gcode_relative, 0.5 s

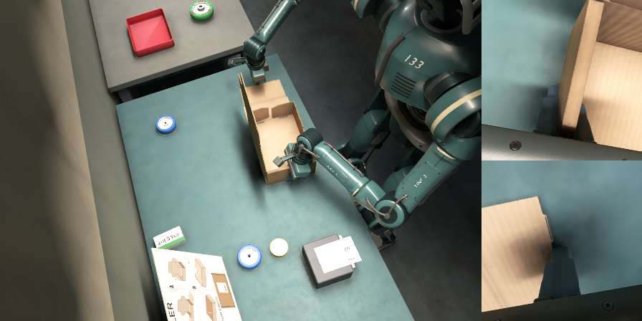R 397 -402 15, -1 -12 -99, -6 -99 12, 0. L 424 24 20, 32 -2 -95, -7 -100 0, 10. Base. Camera 636 627 1290, -6 -49 -87, -95 28 -10

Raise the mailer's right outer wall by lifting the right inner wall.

T1 G91 G1 X-0.3 Y4.4 Z21.7 A0.1 B0.0 C-0.2 S0.0
T2 G91 G1 X0.0 Y0.0 Z0.0 A0.0 B0.0 C0.0 S8.5
